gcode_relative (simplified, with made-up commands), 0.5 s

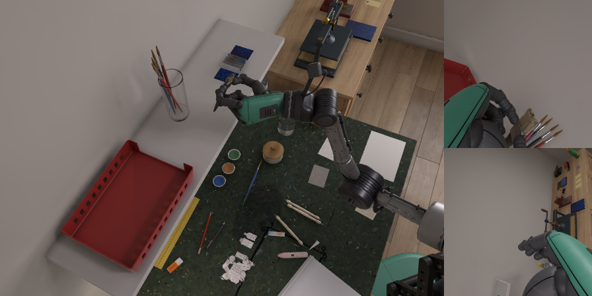R 361 -165 876, 45 89 7, 84 -40 -37, 96, tips 15 -12 123, 21 106 124, 4 106 125, -13 107 122, -28 104 102. L 472 653 805, 91 41 -8, 41 -91 -5, 8, tips 17 -31 107, 18 -62 109, 7 -45 63, -10 -43 56, -22 -42 50. Camera -86 799 1464, 52 -11 -85, -31 -95 -6

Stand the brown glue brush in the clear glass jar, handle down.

T2 G91 G1 X57.2 Y56.6 Z65.8 A-1.8 B-0.9 C-1.9 S0.0
T2 M100 (thumb) 1.2 -5.0 -2.5
T2 M100 (index) 1.1 3.6 -2.5
